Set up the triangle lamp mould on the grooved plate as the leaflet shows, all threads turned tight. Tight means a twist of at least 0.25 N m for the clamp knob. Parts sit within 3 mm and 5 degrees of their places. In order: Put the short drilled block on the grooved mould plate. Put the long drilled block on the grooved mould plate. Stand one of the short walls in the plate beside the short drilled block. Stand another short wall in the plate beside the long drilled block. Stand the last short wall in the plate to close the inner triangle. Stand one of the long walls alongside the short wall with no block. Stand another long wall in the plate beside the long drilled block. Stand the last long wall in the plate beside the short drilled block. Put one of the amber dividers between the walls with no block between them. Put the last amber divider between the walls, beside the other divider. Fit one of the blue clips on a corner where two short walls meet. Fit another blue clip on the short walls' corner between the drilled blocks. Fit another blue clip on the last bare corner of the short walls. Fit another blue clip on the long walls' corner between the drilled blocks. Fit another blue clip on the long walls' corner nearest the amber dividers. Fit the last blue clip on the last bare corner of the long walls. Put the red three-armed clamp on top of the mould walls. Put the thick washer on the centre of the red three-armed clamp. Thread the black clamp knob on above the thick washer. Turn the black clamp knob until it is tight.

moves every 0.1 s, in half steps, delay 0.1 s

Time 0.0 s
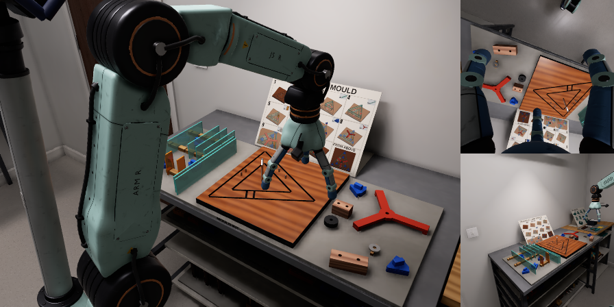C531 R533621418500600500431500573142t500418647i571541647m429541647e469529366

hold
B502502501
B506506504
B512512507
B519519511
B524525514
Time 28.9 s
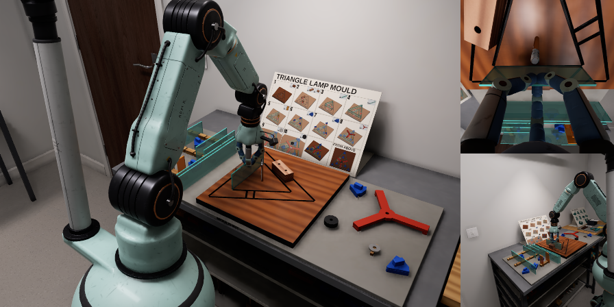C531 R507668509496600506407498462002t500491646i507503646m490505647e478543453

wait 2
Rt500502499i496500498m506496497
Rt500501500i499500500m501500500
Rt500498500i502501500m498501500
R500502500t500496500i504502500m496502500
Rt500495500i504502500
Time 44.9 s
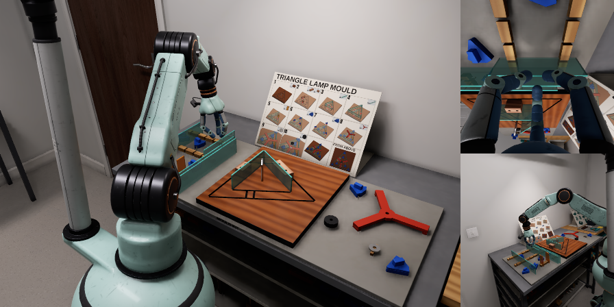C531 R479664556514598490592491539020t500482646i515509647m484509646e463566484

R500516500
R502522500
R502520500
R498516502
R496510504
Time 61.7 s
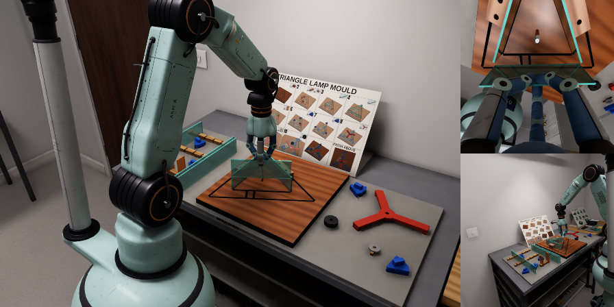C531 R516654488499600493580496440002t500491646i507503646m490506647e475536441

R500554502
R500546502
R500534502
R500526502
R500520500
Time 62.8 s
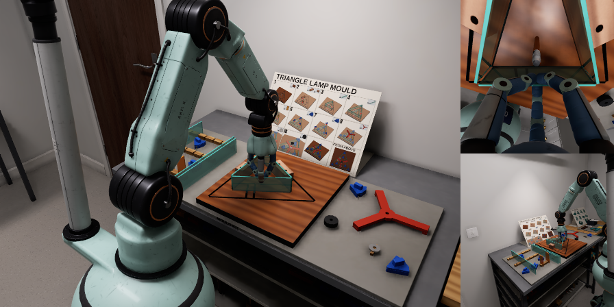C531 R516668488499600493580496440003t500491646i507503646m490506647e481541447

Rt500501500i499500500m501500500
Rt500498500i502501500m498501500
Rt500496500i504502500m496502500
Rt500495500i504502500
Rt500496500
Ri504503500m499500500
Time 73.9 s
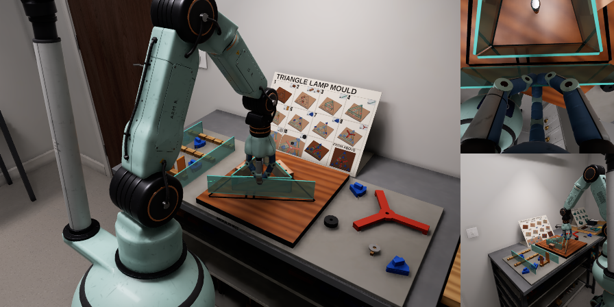C531 R515662479499600495578497438002t500492646i507503646m489506647e476535439

R500506500500500498500
R500512500500498496500
R500518498
R500520498
R500520498
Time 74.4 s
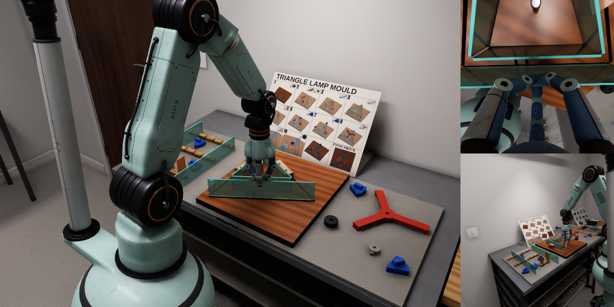C531 R515666478501600495579496439002t500492646i507503646m489506647e477536440

R500516500
R500508500
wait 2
R500502500t500504498i494497497m506497497
Rt500501499i498499499m502499499
Rt500499500i501501500m499501500
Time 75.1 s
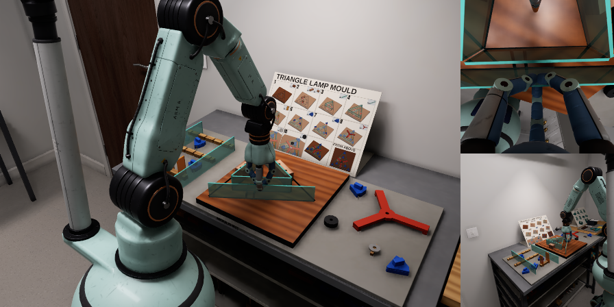C531 R515668478501600495579496439003t500492646i507503646m489506647e478537441

Rt500497500i503502500m497502500
Rt500495500i504502500m496502500
hold
Rt500496500i504502500m499500500
Ri503502500m501500500
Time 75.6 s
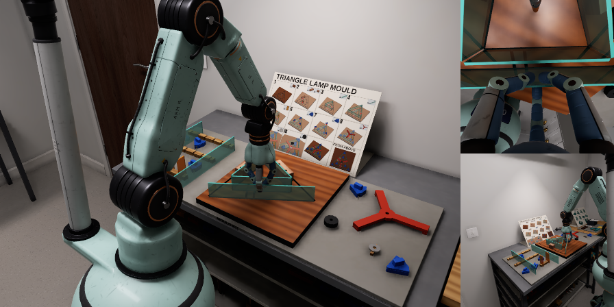C531 R515668478501600495579496439012t500487646i511505646m485508647e478537441

Ri502502501
Rt500499501
hold
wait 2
R500488500
R498472500
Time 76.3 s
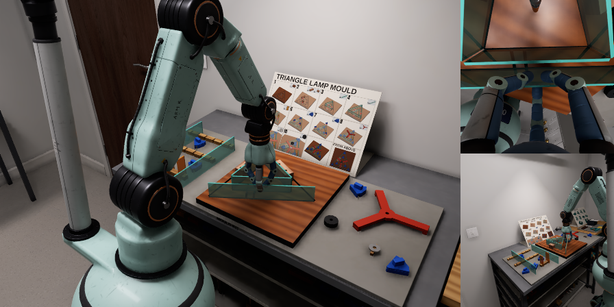C531 R515668478501600495579496439015t500485647i513507647m486508647e478537441

R494456505500498500500
R487450515500490500500t500497500i502501500m498501500
R462466543500474502500
R436484571502458502500
R421496588502448502500
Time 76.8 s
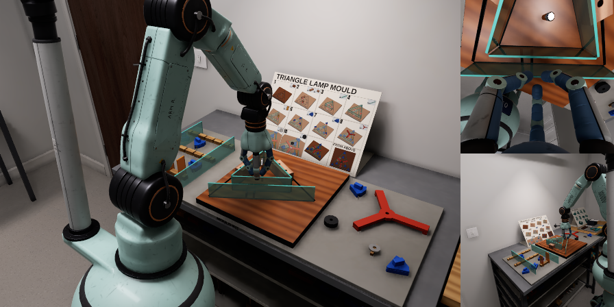C531 R509658485502600496586497450018t500483647i514508647m485509647e471534439

R414500595502444504500
R412502599502440504500
R412502599504440504500
R412502599504440504500
R412502597504442502500
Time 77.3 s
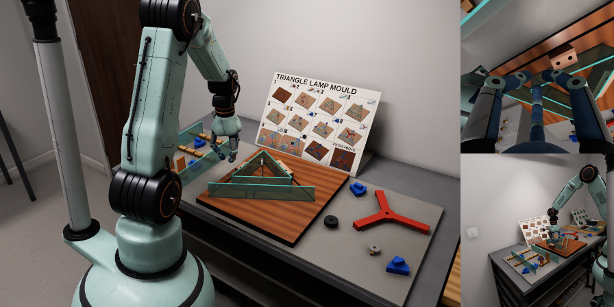C531 R486658510501600498600499501020t500482647i515508647m485509647e466538451

R421506588504448502500
R434514573502456502500
R458524547502472502500
R482528521502488502500
R496518506
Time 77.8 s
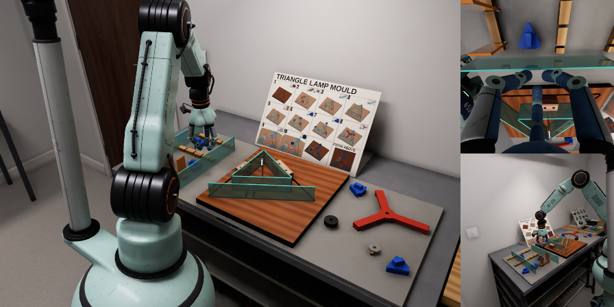C531 R469661529501600499592499538020t500482647i515508647m485509647e462544462

hold
R500500500502500500500
R500500500
hold
R500502500
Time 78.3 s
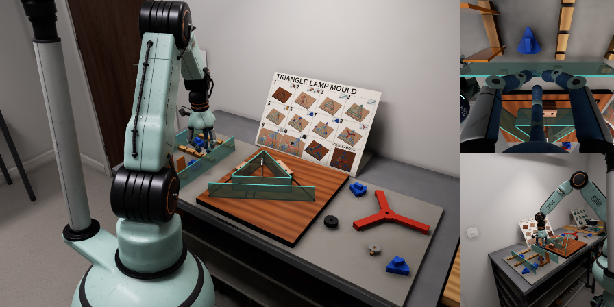C531 R469663529501600500592499539020t500482647i515508647m485509647e462545462

R500514500
R500526500
R502532500
R502530500
R500518498
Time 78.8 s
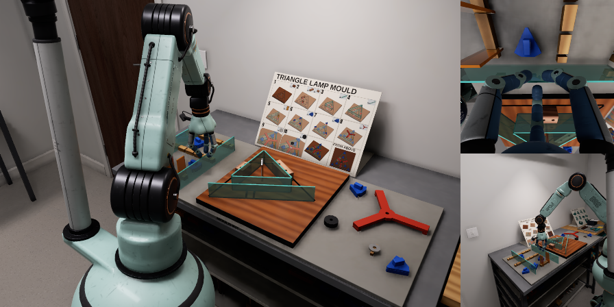C531 R469669529501600500592499539020t500482647i515508647m485509647e462547466

R500506498
hold
Rt500506500i495497500m504498500
hold
Rt500506500i495497500m504497500
Rt500506500i495497500m505497500
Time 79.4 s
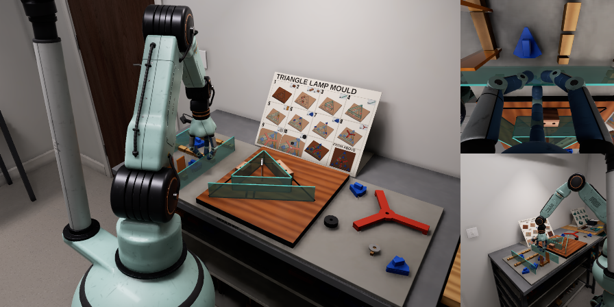C531 R469670529501600500592499539011t500487647i511506647m487507647e462547466

Rt500506500i495497500
Rt500506500i494497500m501500500
Rt500503498i497498498m504498498
Rt500505496i493497495m509495495
Rt500506496i491495494m511493494
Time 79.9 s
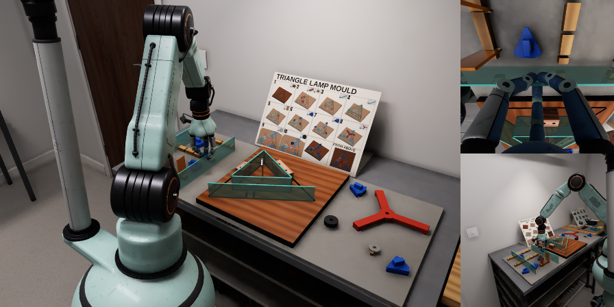C531 R469670529501600500592499539004t500492647i507504648m489507647e462547466

hold
Ri492496495
hold
Ri492497496m510495495
R500498500
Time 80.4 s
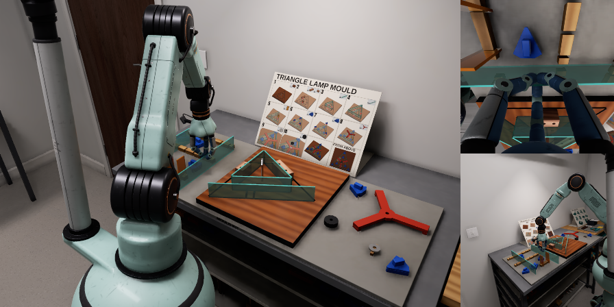C531 R469670529501600500592499539002t500492647i507503646m490506647e462547466

R500486500
R500466500
R500436500500498500500
R506410498500496500500
R527394492500488500500t500506497i491498496
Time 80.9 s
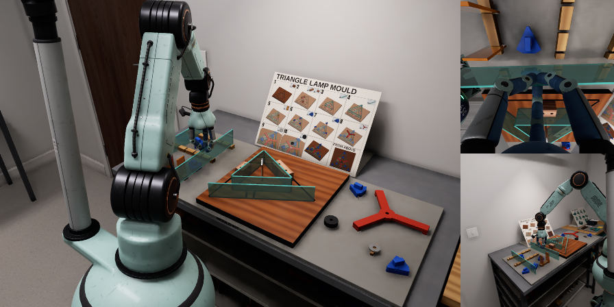C531 R469657529501600500592499540002t500492647i507503647m490506647e462542459

R553392486500478500500
R586418477500464498500
R611450471498454496500
R623476466498448496500i492496495
R627492466500446496500
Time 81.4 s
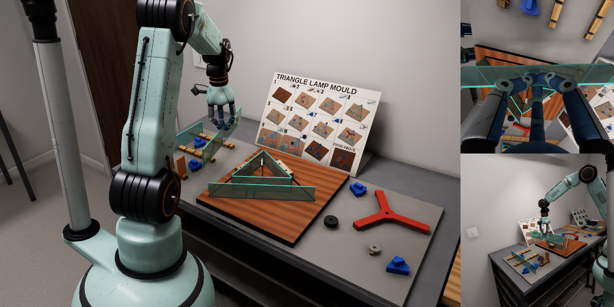C531 R497638521502600502569497573002t500492646i507503647m490506647e467537448

R629502464498446494500
R629502464498446494500
R631500464498446494500
R625506466498448494500
R605526470498456494500
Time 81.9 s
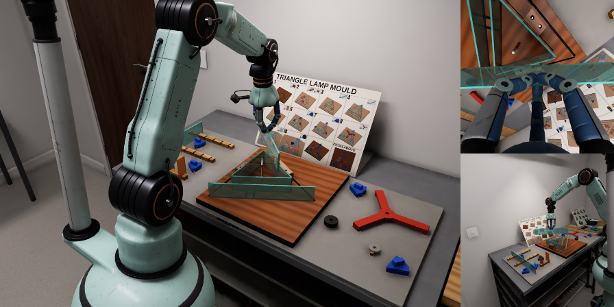C531 R527639513505600503531496595002t500492646i507503647m490506647e478540447

R580546478498466494500
R545548488498480496500
R516538495
R504522498
hold
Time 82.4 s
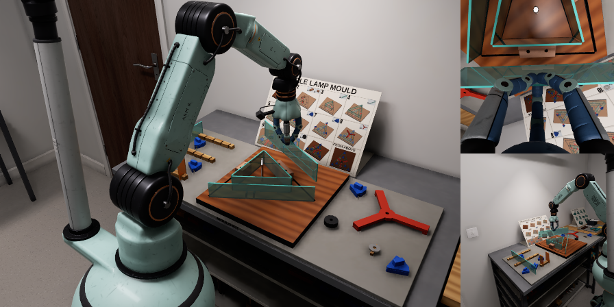C531 R539649510506600502514497599002t500492646i507503647m490506647e485544450

hold
hold
R502512502502500500500
R504526502
R504544502
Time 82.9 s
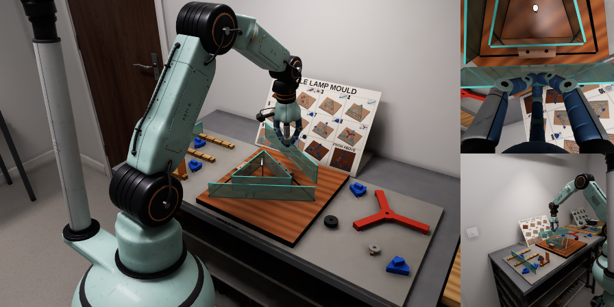C531 R539651510507600503515496599002t500492646i507503647m490506647e486545451

R502554500
R498552500
R498546500
R498536500
R498526498
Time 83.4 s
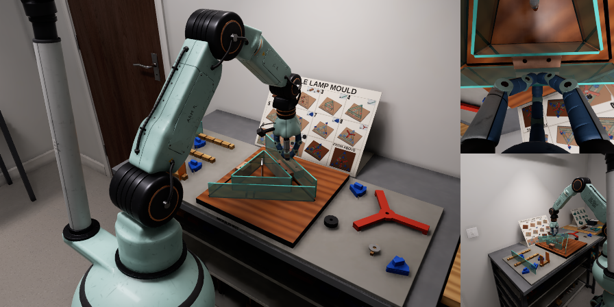C531 R539664510506600503515496599002t500492646i507503647m490506647e490550455

R498520498
R500516500
R500510500
Rt500507496i491498495m509494494
hold
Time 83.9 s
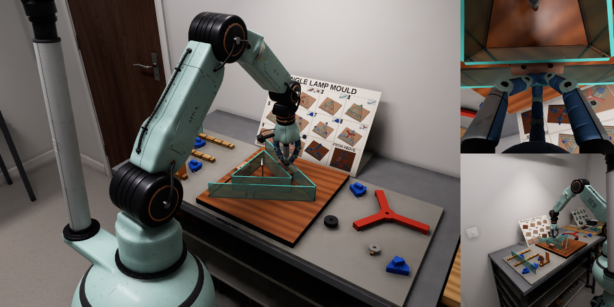C531 R539668510507600503515496599002t500492646i507503646m490506647e490551456

hold
Rt500505498i494498497m507495496
Rt500501499i498499499m503498499
Rt500499500i501500500m499500500
Rt500497500i503502500m497501500
Rt500495500i504503500m496502500
Rt500493500i506504500m496502500
Rm498501500
Rt500497500i503502500m501500499
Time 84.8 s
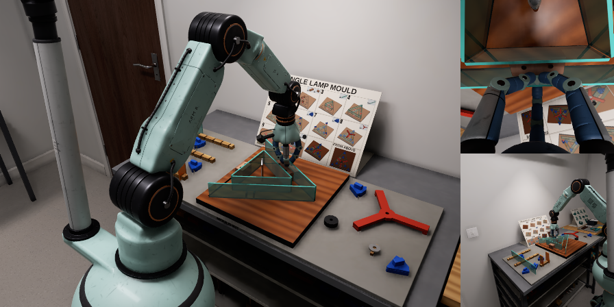C531 R539668510507600503515496599014t500486646i512506646m485508647e491551456

hold
Rm501499500
hold
hold
R500488500
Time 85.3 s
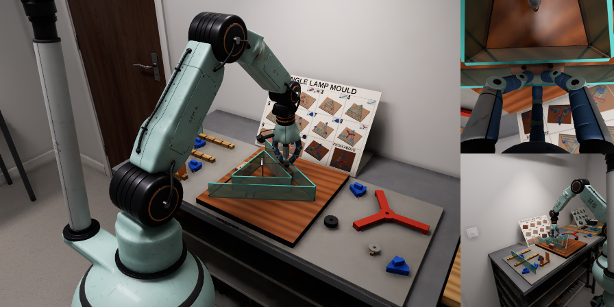C531 R539668510507600503515496599016t500484646i513508646m486508647e491551456

R500476502
R496462502500498500500
R488454505500492500500t500498500i502501500m498501500
R460462521498476500500
R429480538496458500500
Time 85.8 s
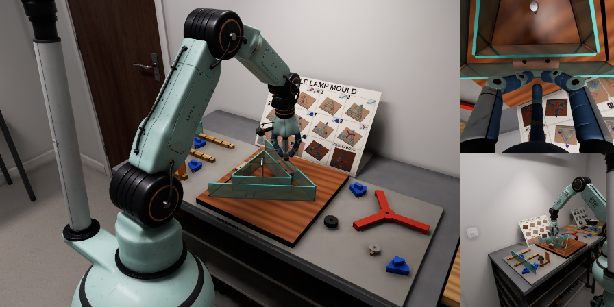C531 R537659511507600504510496599017t500483646i514508646m486508647e486547454

R406494551496444500500
R395498556496438502500
R391500557496434502500
R391500559496434502500
R391500557496436502500
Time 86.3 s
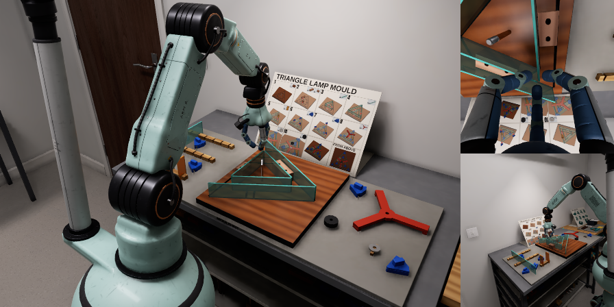C531 R510658525505600503456500590020t500482646i515509646m484509647e475546459

R391500557498434502500
R391502557498434502500
R391502557498436502500
R391500557498436502500
R391500557498434502500
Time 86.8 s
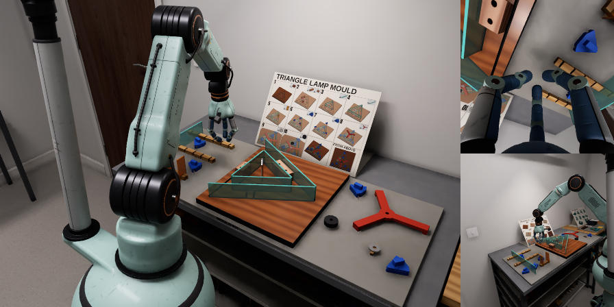C531 R480658541503600502413502549020t500482646i515509646m484509647e464549468

R391500559498434504500
R391500557498434504500
R391500557500434502500
R395502556500438502500
R406510549500444502500
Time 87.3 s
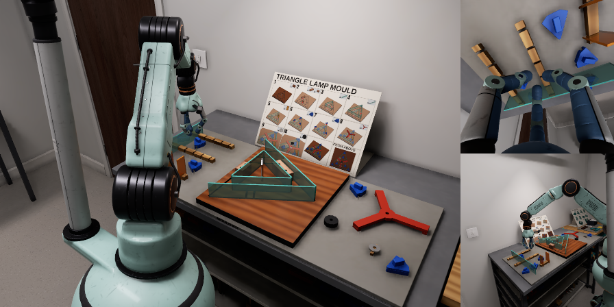C531 R450658556501600501401502488020t500482646i515509646m484509647e452558479

R425518540500456502500
R456522525500474502500
R483524511502490502500
R498516502502498502500
hold
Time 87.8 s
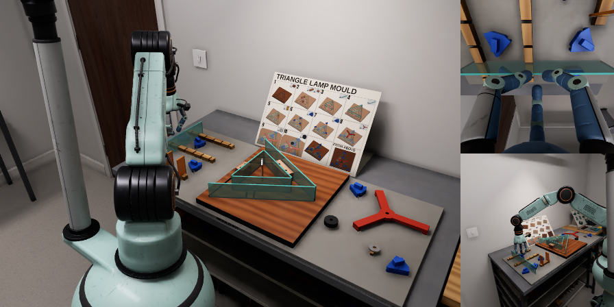C531 R437663563500600500408500461020t500482646i515509646m484509647e447565484

hold
hold
R500514500500500500500
R502528498
R502534498
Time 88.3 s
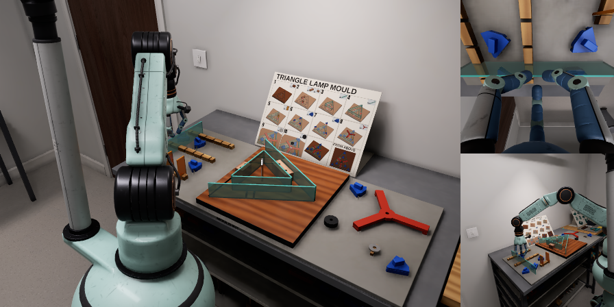C531 R437666563500600500408500461020t500482646i515509646m484509647e447566485

R502530500
R500520500
hold
hold
Rt500504500i496498500m505498500
hold
